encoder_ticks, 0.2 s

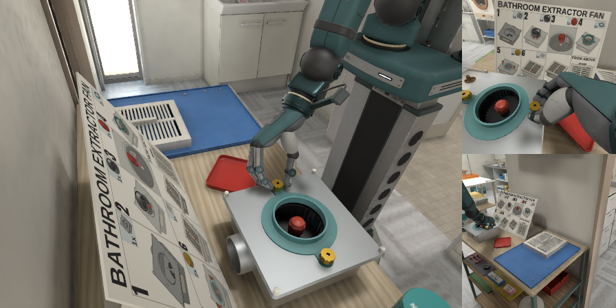R joints -22 36 122 -21 52, 557 237 100, 9 55 -83, 95 -30 -10, 21, tips 14 27 124, 21 64 125, 5 63 123. Torso joints 713. Base. Camera 837 544 496, -38 -67 -64, -89 45 5
1801,2452,3441,1804,2644,21,14,27,124,21,64,125,5,63,123,713,0,0,2048

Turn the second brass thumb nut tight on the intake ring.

1791,2445,3391,1903,2361,24,14,27,124,21,66,125,5,65,124,713,0,0,2048
